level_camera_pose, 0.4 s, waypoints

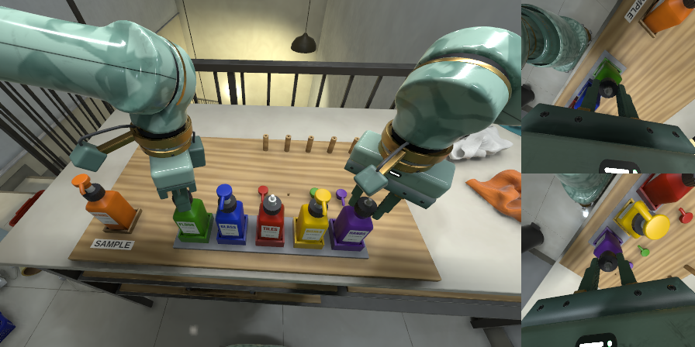R 180 306 187, 0 100 0, -79 0 62, 31. L -138 306 205, -11 99 -4, -38 0 93, 31. Base. Head 2 50. Camera 464, 0 77 64, 100 0 0
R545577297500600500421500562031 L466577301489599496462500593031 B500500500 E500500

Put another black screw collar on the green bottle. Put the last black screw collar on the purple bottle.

R545578297500600500410500543022 L466577301489599496462500593022
